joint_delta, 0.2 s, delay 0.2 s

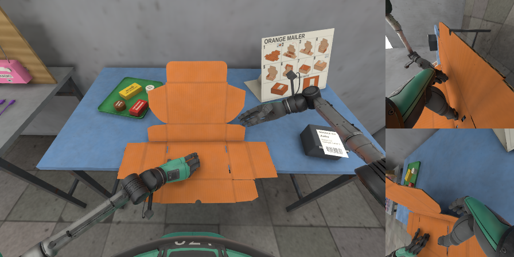R joints 46 36 -36 50 103 -79 25, 532 -216 105, -42 87 -27, 74 15 -66, 79, tips 15 1 125, 21 94 126, 4 96 125, -12 94 122, -28 95 107. L joints -2 38 -43 114 19 -21 -56, 389 41 8, 77 -4 -63, 1 100 -6, 87, tips 5 2 124, 14 -100 124, 3 -99 125, -12 -101 122, -28 -100 105. Torso joints 325. Base. Head 0 48. Camera 97 0 577, 63 0 -77, 0 -100 0

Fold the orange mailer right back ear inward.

R350595520744482606530497t500501500i500500500m500499500r500500500l500500500 L506489496483496481500502t509502500i507501501m501499500r500500500l500500500 B500500500 E500500
